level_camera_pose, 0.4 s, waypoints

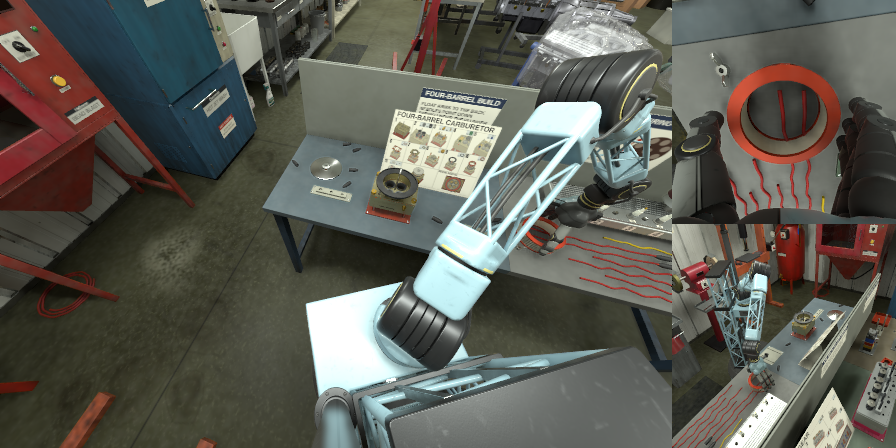R 809 746 459, 0 100 1, 46 -1 89, 152, tips 0 -95 174, 30 94 177, 0 93 177, -30 93 177. Base. Camera 1615, 0 83 55, 100 0 0
R702686365500600501546499589152t500500500i500500500m500500500r500500500 B500500500

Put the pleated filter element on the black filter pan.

R702688365500600501547499589152t500506502i500495501m500496501r500499501
